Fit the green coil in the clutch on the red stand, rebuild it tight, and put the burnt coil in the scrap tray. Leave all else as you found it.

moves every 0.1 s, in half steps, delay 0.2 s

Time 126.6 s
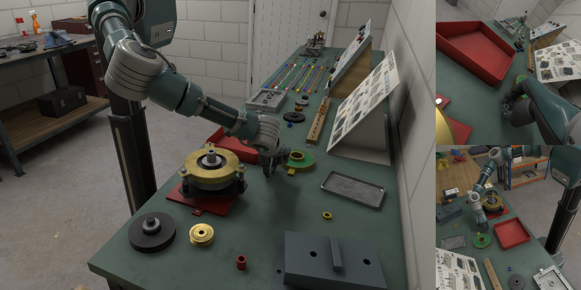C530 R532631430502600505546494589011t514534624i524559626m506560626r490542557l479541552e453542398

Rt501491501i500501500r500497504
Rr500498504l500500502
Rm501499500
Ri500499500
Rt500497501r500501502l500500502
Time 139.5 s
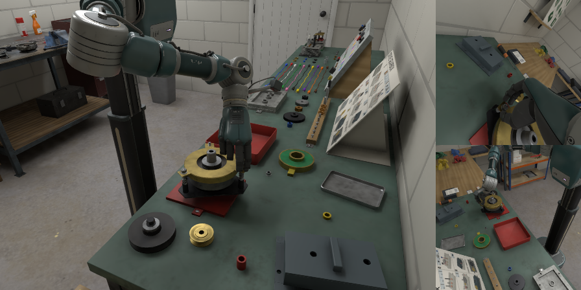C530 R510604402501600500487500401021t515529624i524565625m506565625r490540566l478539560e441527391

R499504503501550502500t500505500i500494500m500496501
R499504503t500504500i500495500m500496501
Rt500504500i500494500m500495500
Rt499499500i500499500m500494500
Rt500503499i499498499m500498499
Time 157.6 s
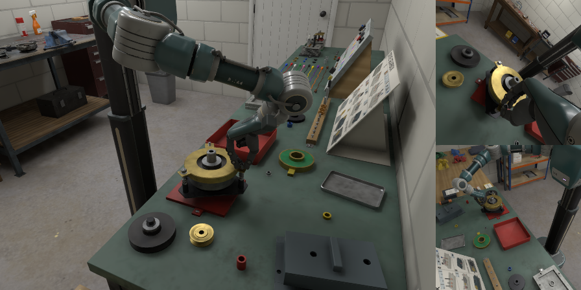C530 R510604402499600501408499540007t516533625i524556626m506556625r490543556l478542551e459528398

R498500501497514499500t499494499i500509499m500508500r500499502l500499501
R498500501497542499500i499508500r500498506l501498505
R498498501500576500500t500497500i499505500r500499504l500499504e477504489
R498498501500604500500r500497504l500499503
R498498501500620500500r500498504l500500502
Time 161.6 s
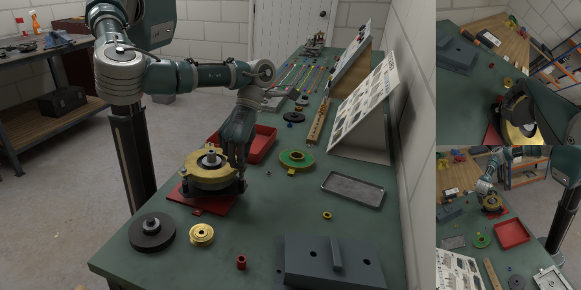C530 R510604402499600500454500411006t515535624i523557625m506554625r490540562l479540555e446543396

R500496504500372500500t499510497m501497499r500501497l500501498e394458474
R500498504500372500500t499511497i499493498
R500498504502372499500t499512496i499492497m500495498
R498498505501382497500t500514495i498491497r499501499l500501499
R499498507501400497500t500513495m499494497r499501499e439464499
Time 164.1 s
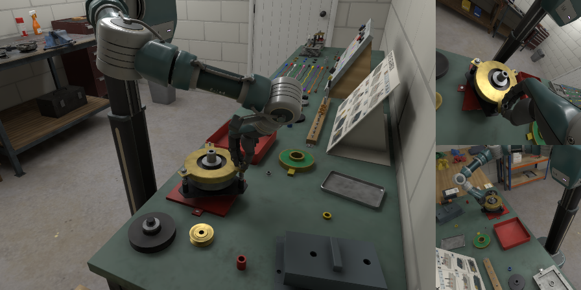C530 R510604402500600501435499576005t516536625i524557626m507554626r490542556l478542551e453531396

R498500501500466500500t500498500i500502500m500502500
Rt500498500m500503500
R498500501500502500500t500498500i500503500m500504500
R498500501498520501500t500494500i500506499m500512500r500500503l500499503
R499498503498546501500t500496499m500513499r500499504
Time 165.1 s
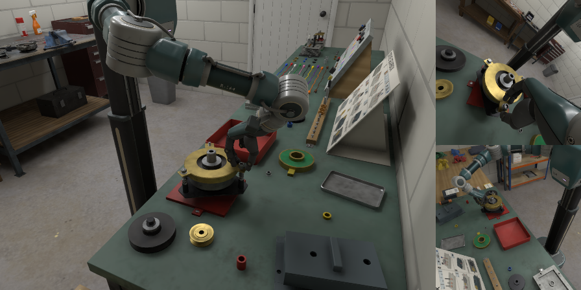C530 R510604402500600500432500574022t515529625i524565625m506567625r490540561l478540556e454530396

R498496505500630500500r500500502
R497496504499630498500l501500501e383484479
R499496503499630498500r500500501
R498496505501618497500e410472493
R499496507501596497500l500499501
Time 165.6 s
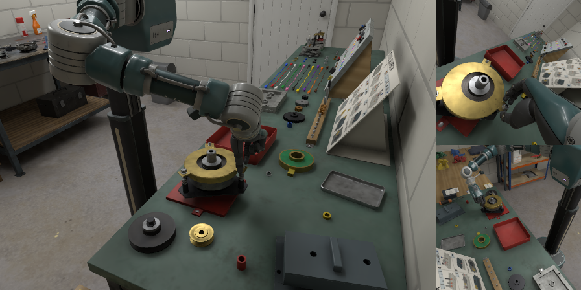C530 R509604402498600500535501594021t515529625i523565625m506565625r490541565l478540558e429529389

R500496504499578498500
R500500504499570498500
R500498504500566500500
R498498505502562499500
R498496505500560500500
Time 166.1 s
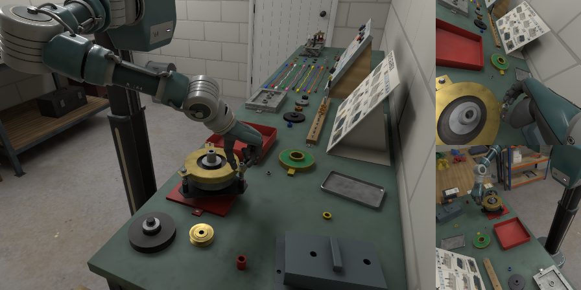C530 R509604401499600500592501538021t515529625i523565625m506565625r490540566l478539559e413524388

R498500505500560500500e490514503
R500498504500566500500e493528504
R499500503500578500500e500542504
R501498502497586499500
R501498502497598499500
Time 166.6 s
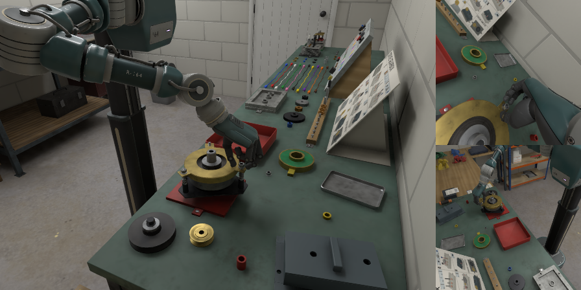C530 R509604402499600501599501486021t515529625i523565625m506565625r490540566l478539559e410526389

R504498503498614501500t500502499
R502500504500626500500t500506499i500495500m500495500
R502500504498630501500t500506500
R501500502499630503500t500504500i500495500m500495500
R499498503499628503500t500503500i500495500m500495500
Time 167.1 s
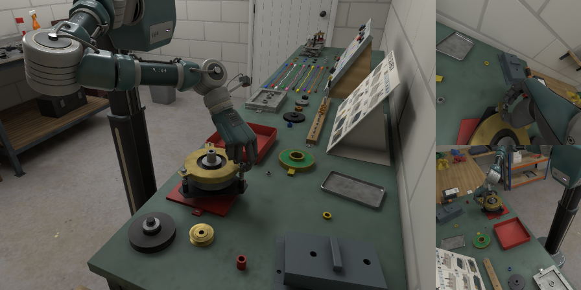C530 R509604402500600501551501414018t515531624i523564625m506564625r490540566l478539559e422536390

R499500503499618503500t500499500i500495500m500495500e590528529
R499500503499600503500i500495500m500495500e577498520
R501498502501568502500t501503499i500499499m500499499e552480510
R500498504501532502500t501510497i500499499m500497498r500500499l500500499
Rt501514496i499496498m499495497r500500497l501500497
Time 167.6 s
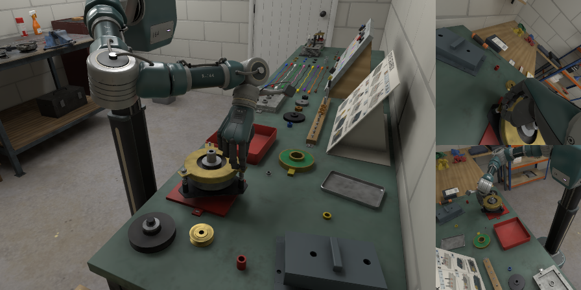C530 R510604402500600500453500412009t515533625i524556626m507557626r490540566l478539559e445545396

Rt501514496i499494498m499492497
Rt501510497m499493497r500500497l501501497
R498498501500492500500t500507498i499495498m500496498r500500497l501501497
R499498503500466500500t500506498i499496498m500498498
R497496504500434500500t500506498i499497499m500498499r500500497l500500498
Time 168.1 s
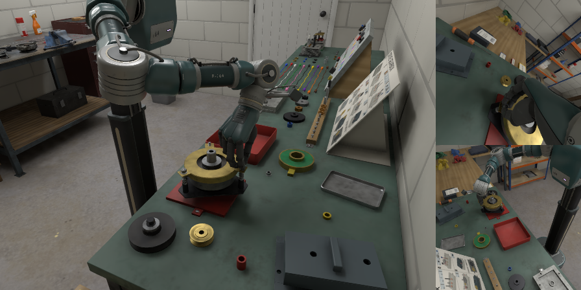C530 R510604402500600500441500419005t515536624i524556625m506556625r490540563l479539556e448543397

R497496504500402500500t500506498l500500498e437466471
R496496502499382498500t499505498m500498499r500501498l500501498
R497496504499374498500l500501499
R497496504500372500500t499506498r499501499l500501499e391458478
R499496503500370500500t499507498i499495498m500497499r499501498
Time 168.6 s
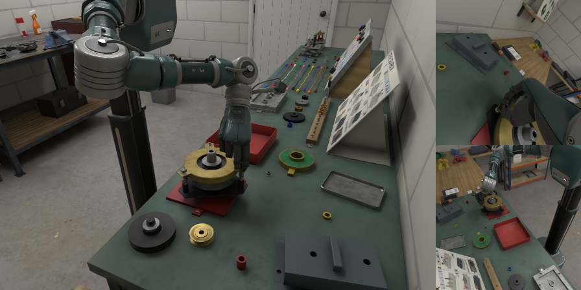C530 R510604402499600500499500400006t515535624i524556625m506556625r490541559l479540553e437538392

R497496504502374499500l500501499
R497496504501388497500r500501499e419462498
R499496503501402497500r500501499
R499498503502412499500e475466499
R499498503502424499500
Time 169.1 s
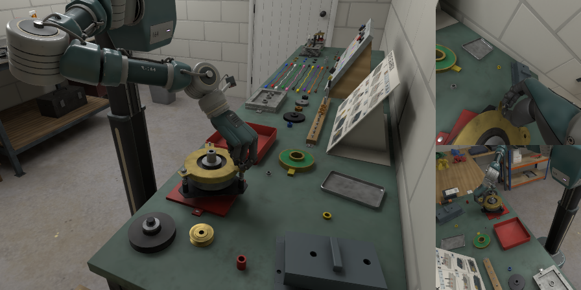C530 R509604402499600500587501450005t514537624i524557625m506557625r490542557l478542551e413529389

R501498502501436497500e501474497
R499500503502440499500
R501498502500440500500
R501498502500438500500
R501498502499434498500
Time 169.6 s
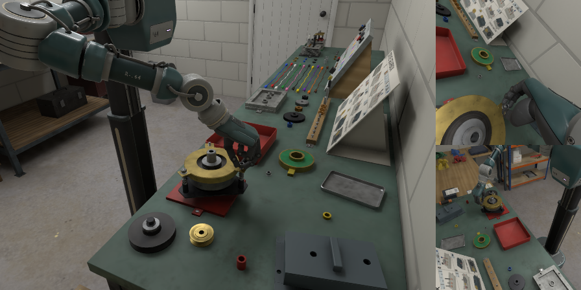C530 R509604402499600500599501512005t514537623i524556625m506557625r490543556l478542551e411522388

R500498504501432497500
R500498504502426499500
R502498504500406500500
R502498504500384500500t502505499i499497499e592518506
R502498504500372500500t502504499m500497499
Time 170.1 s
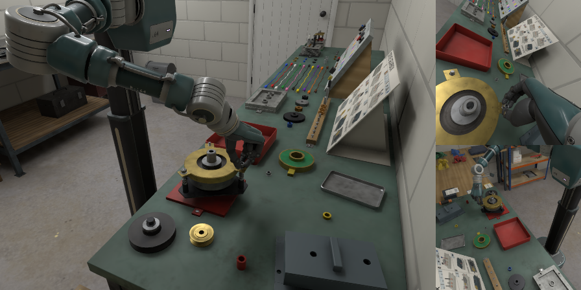C530 R509604402499600500577500564005t514536624i524556625m506557625r490543556l478542551e417525388

R502498504500370500500t502505499r500500501
R500500504500370500500t501507498i499497499e617510530
R499498503500370500500t500508498r500501500
R499496503498370501500
R498498505498376501500e578492533
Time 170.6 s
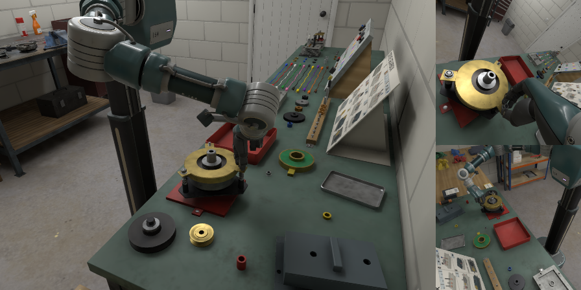C530 R510604402500600501483499599005t515535624i524556625m506556625r490542557l478542551e443529392

R498498505497392499500i499496499r500500499
R497496504497414499500
R497492504498450501500
R497484504
R498474501
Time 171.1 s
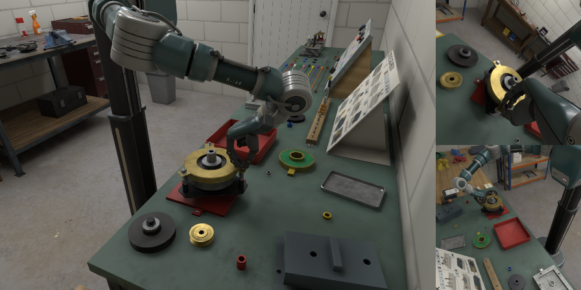C530 R510603402500600501409500542005t515536624i524557625m506556625r490543556l478542551e459528398

R497468499t499506498
R498476501497500499500t499504499i499497499m500498499r500500501
Rr500499501l500499501
Rr500499502
hold
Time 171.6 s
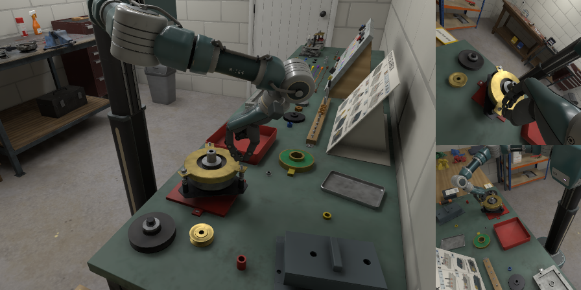C530 R510598402500600501406499535005t514536624i524557625m506557625r490543556l478542551e459525397

hold
R498494496501512502500
R499484485501530502500
R498478465501558502500e488496495
R496478446501582502500e478496491
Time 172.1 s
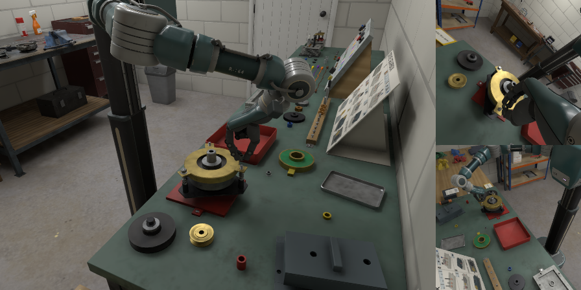C530 R510597401499600501408499539006t514536624i523557625m506557625r490542558l478541552e459525397

R494488434501600502500e474508488
R494504434501606502500t502506498l501500501e471518487
R495530445503608501500t502507498m500497498r500500499l501500500e458530487
R497550462503610501500t502508498i499496499m500496498r500501499e446534484
R497572479502610499500t501507498r500501498l500501499e430536481
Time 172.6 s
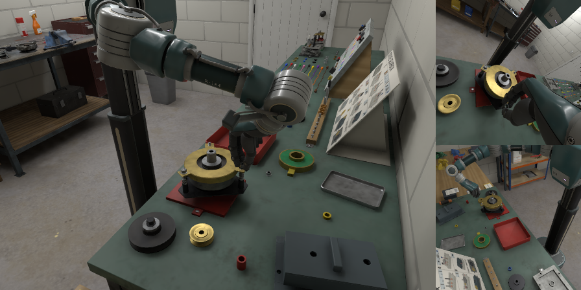C530 R509595387498600503461497592005t514536624i523557625m506557625r490542558l478541553e453526395

R496586493502608499500l500501499e416534483
R496598502502608499500e413534487
R498602505501608497500e418532491
R499590507501596497500e431524496
R499572507499576498500
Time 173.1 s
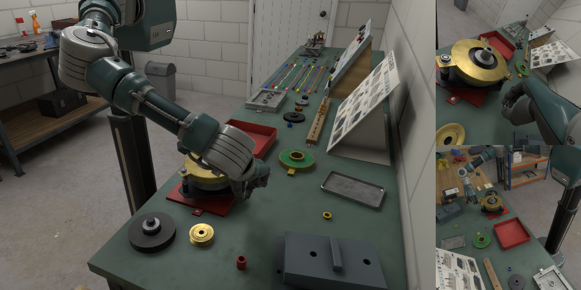C530 R509616382501600505552495585005t515537624i523557626m506557625r490543557l478542551e435534391

R499550507499548498500
R499534507
R500518504t499506498m500497499
Rt499504499i500496499
R500500504r500500501l500499501
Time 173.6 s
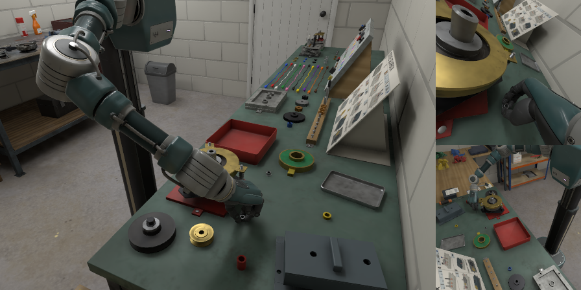C530 R509631382504600504585495552005t515537624i523557626m506557625r490543556l478542551e424538390

Rt500505498
Rr500499501
Rt500504499i499498499m500498499
Rt500501500i500499500m500499500r500500499
Rt500499500i500501500m500501500r500501499
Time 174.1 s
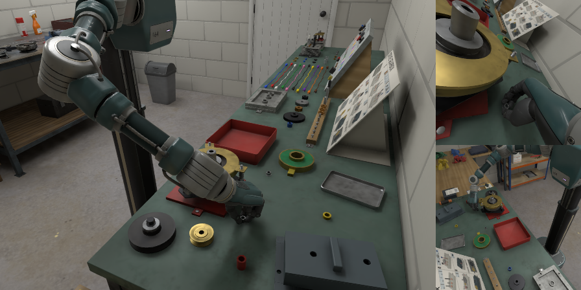C530 R509631382504600504585495553005t514536624i524556626m506557625r490542558l478541552e425539391

R497500504t500498500i500501500m500502500
Rt500497500i500502499
Rt500496501i500503500m500503500
Rt500492501i500508500m500507500r500499502l500500501
Rt501489501i500510500m500509500r500500503l501498503
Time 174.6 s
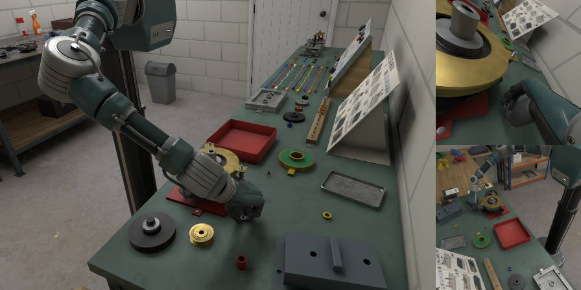C530 R509631382504600504585495553008t514536623i525558625m506559625r490543557l478541552e425539390

Rt501488501i499506500m500506500r500498505l501499505
Rt502489501i499502500m501502500r499500504
Rt501491501r499500503l500500503
Ri500499500r500500502
Rt501494500r500500502l500500502
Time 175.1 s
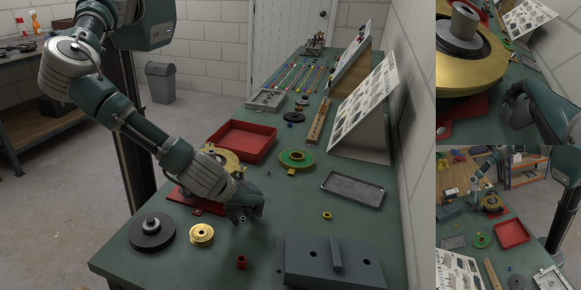C530 R509631382504600504585495553026t515526624i524567625m506567625r490542562l479540557e425539390

hold
Rt500496501r500499501
R499502503500502500500t500495501i500499500m500499500r500498502
R499488503500512500500t499503501i500498500m500498500
R497468504498530501500t499505500
R497448504498542501500i500499500
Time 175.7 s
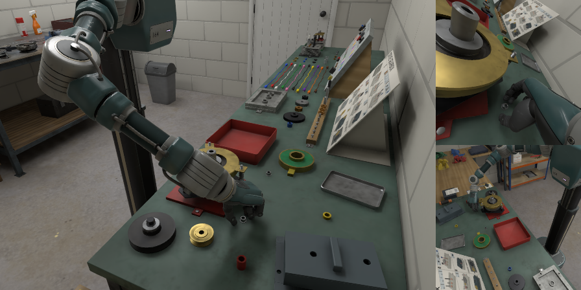C530 R509631382504600504585495552029t516523624i524566625m507567625r490541565l478539559e425539390

R497442504498546501500t500505499i500498499m500498499r500500499
R500444504498544501500t500502500i500501500m499500500r500501500e479446493
R502448504501544502500i500501500
R502448504501542502500m500501500
R498452505501540502500
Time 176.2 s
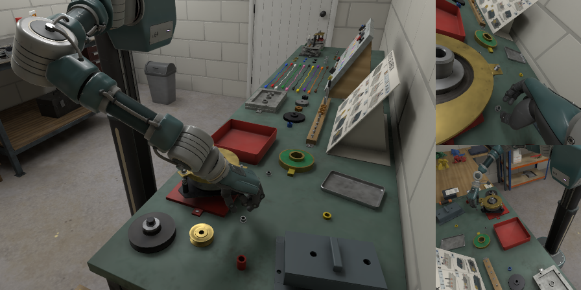C530 R508620382504600501597496523020t515529624i524564625m506564625r490540566l478540559e417528388

R497454508500540500500
R497456508501540502500e478484500
R498458505501538502500
R495456504499542503500
R488446508499558503500
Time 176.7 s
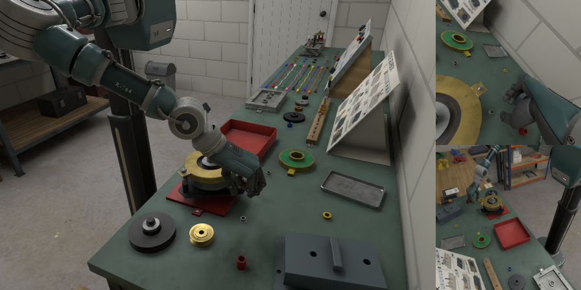C530 R509609382503600500599497489022t515528624i524565625m506565625r490541566l478540559e413518388

R479438512501574502500
R463444520500586500500
R446460526500594500500
R428480535501596502500
R419492540502598504500
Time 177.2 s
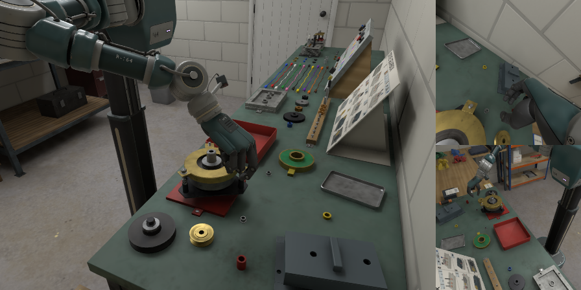C530 R505596384502600499580498440022t515529624i524565625m506565625r490541566l478540559e406518389

R413500545502596504500
R413502545502596504500
R418512542504596503500
R427522538504596503500
R445528529504582503500
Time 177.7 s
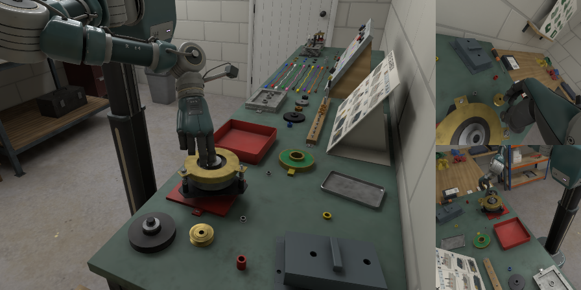C530 R485593393501600499510499400022t515529624i524565625m506565625r490541566l478540559e409520389

R465528519502564504500
R481520511502538504500
R493510508
R497502504501504502500
hold
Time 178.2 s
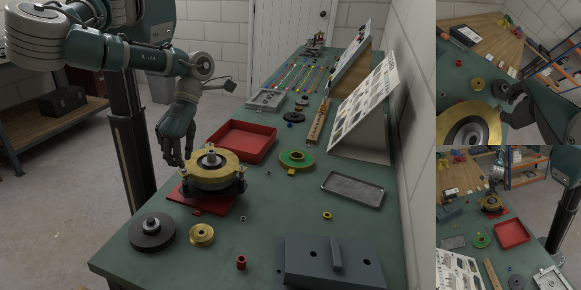C530 R474598399500600499450500413022t515529624i524565625m506565625r490541566l478540559e417523388

hold
R498514505
R499528507
R498532505
R499524503t500503500i500498500m500498500
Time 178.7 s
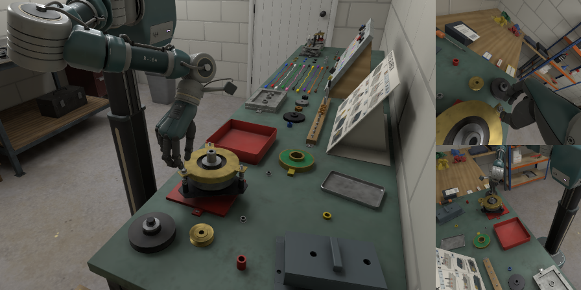C530 R473599399499600500448500414022t515529624i524565625m506565625r490541566l478540559e417524388

R499512503t500506500i500495500m500496500
Rm500496500
Rt500505500i500495500m500496500
R499500503t500505500i500495500m500496500
Rt500505500i499500500m500496500
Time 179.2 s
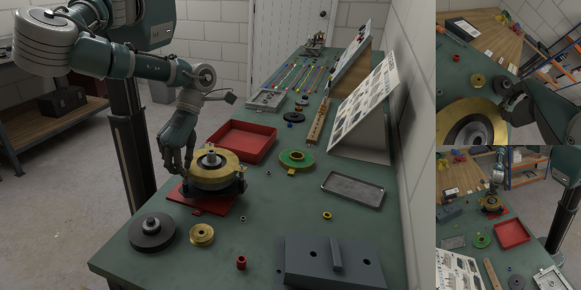C530 R473604399499600500448500414014t515533625i524561625m506562625r490541566l478540559e419525388

Rt500505499i500501499m500495500
Rt500500499m500495500
Rm500495500
Rt500502499m500499499
R499500503500482500500t501509498i499498500m500498498r500500499e491490500
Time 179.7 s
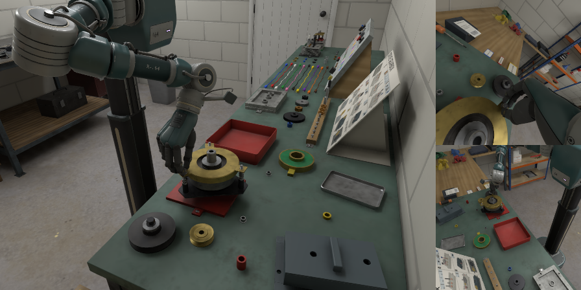C530 R473604399499600500448500414008t515536625i524561625m506557626r490541566l478540559e419525388

R500500504502454499500t501515496i499495499m500496497r500500497l501500498
R501500502501420497500t501516495i499494498m499492496
R500498500501394497500t500513495i499493497r500500497l501500497
R500498500499378498500i499493498r500500497
R501498502499372498500l501500498
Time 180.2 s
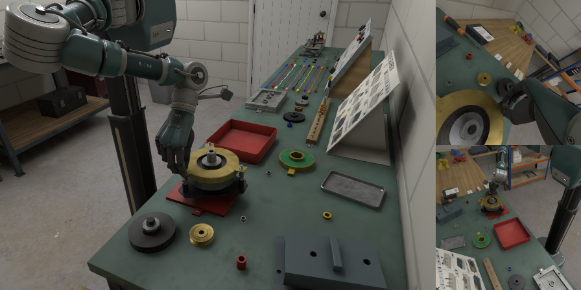C530 R473604399499600501474501403006t516538624i524561625m506557625r490541564l479540558e413524388

R502498504499376498500t498513495m501494497r500500497l500500498
R502498504499388498500
R504498505499400498500r500501497l500500498
R505498506501416497500
R504498507501430497500m500495498r500501497l500501498
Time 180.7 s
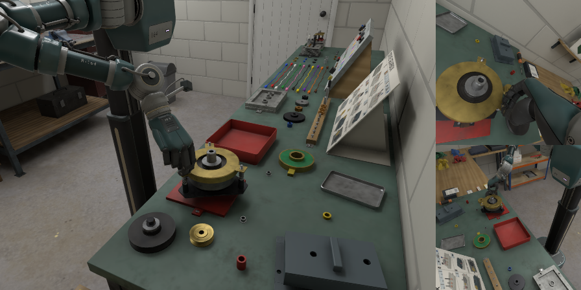C530 R472605398499600500570501428004t517538624i524560625m506555625r490540560l479540554e383520396

R504498509501440497500
R504498509502442499500
R504498509502442499500t497513496r500501499l500501499
R504498509502444499500
R504498509502446499500
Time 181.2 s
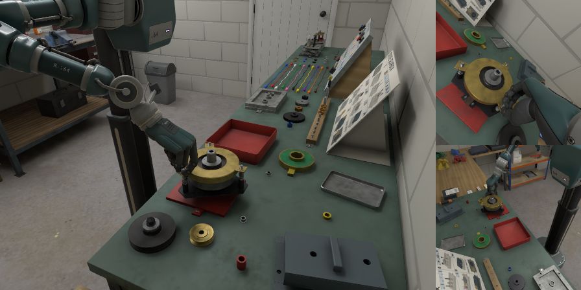C530 R473605398499600500598501481004t517538624i524560625m506555625r490541557l478541552e376517400

R504500509502446499500
R503500510502444499500
R502500508501434502500
R503500510501420502500
R503500510503406501500
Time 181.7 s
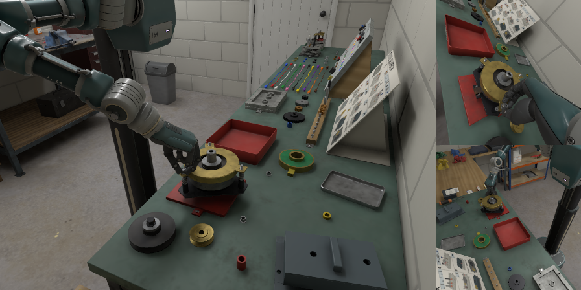C530 R473605398500600499596500528005t515537624i524559625m506555625r490542556l478542551e379517398

R500500509503392501500
R500500509503380501500e594520465
R500500509501372502500e608518470
R499500507501368502500t501515495r499501500e613514476
R497500508499368503500
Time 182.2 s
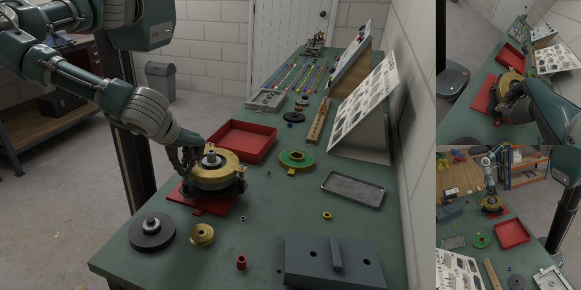C530 R474605398500600500545500589005t514537625i524559625m506555625r490542556l478542551e394522392

R497500508499370503500
R496500506499370503500
R496500506499372503500e575500499
R495500504499388503500
R495500504499408503500
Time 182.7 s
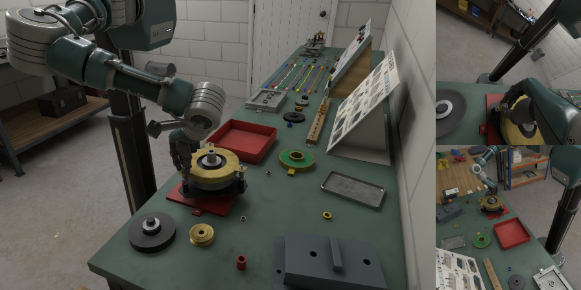C530 R474604399501600500439500580005t515537625i524559625m506555625r490543556l478542551e418525388

R497500504499444503500
R496500502
R496500502498496501500
hold
hold
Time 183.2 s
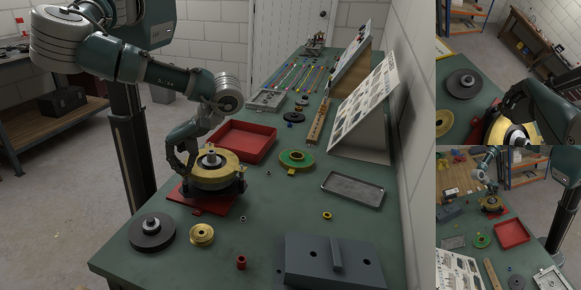C530 R474604399500600501404500527005t515537625i524559625m506555625r490543556l478542551e426525388

Rt500508497i499497499m500497499
R496500502498502501500t500501500i500499500m500499500
Rt500499500i500501500m500501500
R496498502t500499500i500502500m500502500
R496496502500502500500t500499500i500503500m500503500
R499496503500508500500t500498500i500503500m500504500
R499496503500532500500t500493499i500506500m500508500r500498502l500499502
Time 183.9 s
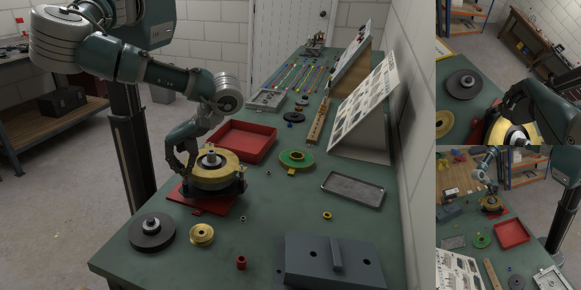C530 R474604399500600500404500527009t515534625i524561625m506556625r490543556l478542551e426525388

R499496503498560501500t501493499i500504500r500499504l500499503
R499496503500592500500t500496499i500501500r501497505l501497504
R499498503500614500500t500499500r500499506l501499505e446498500
R498498501500626500500
R498498501500628500500r500501503l500501503
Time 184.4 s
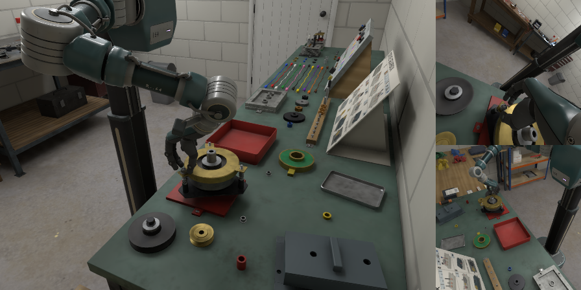C530 R474604399499600500427499568022t515528624i524566625m506565625r490540561l478539555e422525388

R499498503499628498500t500501500r500500502l500500502
R497498504499628498500r500500502
R497498504499630498500
R497498504500628500500
R500496504499614498500
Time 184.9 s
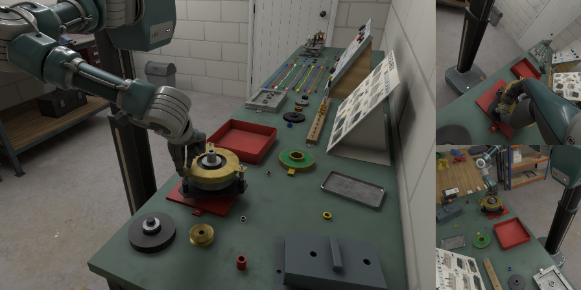C530 R473604399499600500528500596021t515529624i524565625m506565625r490540566l478539559e401523390

R500498504499598498500
R500498504499588498500e443488525
R500498504499574498500
R500498504499562498500
R500498504500556500500
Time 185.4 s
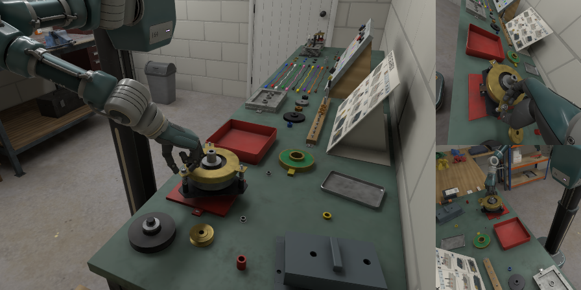C530 R473604399499600500593501538021t515529624i524565625m506565625r490540566l478539559e382518397

R500500504502556499500
R500498504500556500500
R499498507500556500500
R500498504500558500500
R501500502500560500500
